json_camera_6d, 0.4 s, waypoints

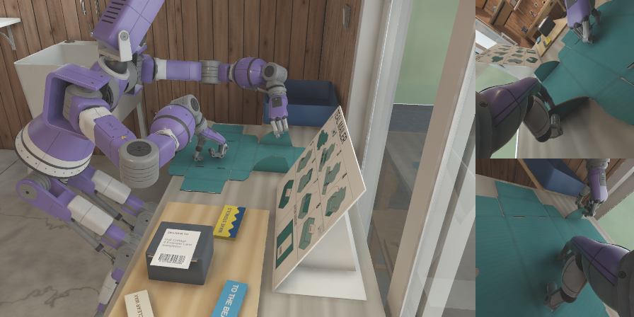R -93 8 1365, -11 90 42, 88 -11 45, 30, tips 16 16 107, 16 78 106, 6 44 74, -10 40 66. L 148 -80 1453, 23 88 42, 14 -46 88, 5, tips 17 -32 106, 18 -62 108, 6 -43 74, -10 -40 66. Base. Camera 646, 1 -88 -47
{"right": {"position": [-0.093, 0.008, 1.365], "rotation": [-0.454, -0.420, 0.786, 0.884, -0.105, 0.455], "gripper": 0.030, "thumb": [0.016, 0.016, 0.107], "index": [0.016, 0.078, 0.106], "middle": [0.006, 0.044, 0.074], "ring": [-0.010, 0.040, 0.066]}, "left": {"position": [0.148, -0.080, 1.453], "rotation": [-0.962, 0.146, 0.229, 0.138, -0.461, 0.877], "gripper": 0.005, "thumb": [0.017, -0.032, 0.106], "index": [0.018, -0.062, 0.108], "middle": [0.006, -0.043, 0.074], "ring": [-0.010, -0.040, 0.066]}, "base": [0.000, 0.000, 0.000]}

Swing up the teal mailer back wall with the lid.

{"right": {"position": [-0.095, 0.015, 1.368], "rotation": [-0.454, -0.422, 0.785, 0.881, -0.080, 0.466], "gripper": 0.031, "thumb": [0.016, 0.017, 0.106], "index": [0.016, 0.077, 0.111], "middle": [0.006, 0.044, 0.075], "ring": [-0.010, 0.040, 0.067]}, "left": {"position": [0.149, -0.079, 1.452], "rotation": [-0.963, 0.148, 0.223, 0.132, -0.464, 0.876], "gripper": 0.000, "thumb": [0.017, -0.035, 0.106], "index": [0.019, -0.054, 0.108], "middle": [0.006, -0.043, 0.074], "ring": [-0.010, -0.040, 0.066]}, "base": [0.000, 0.000, -0.001]}
